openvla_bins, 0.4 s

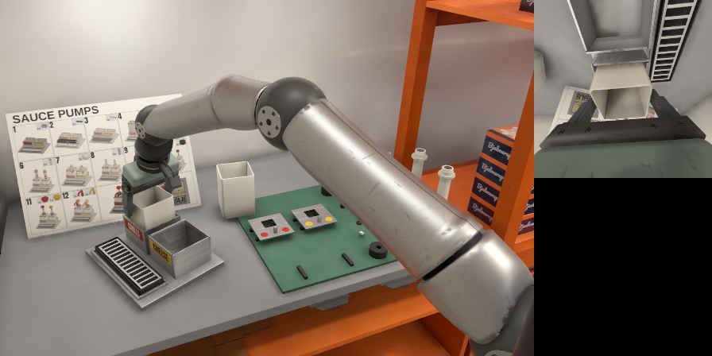R -267 53 1040, -24 70 67, -72 34 -61, 92. Camera 1458, -1 -88 -48

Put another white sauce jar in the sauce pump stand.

128 105 116 128 128 128 212
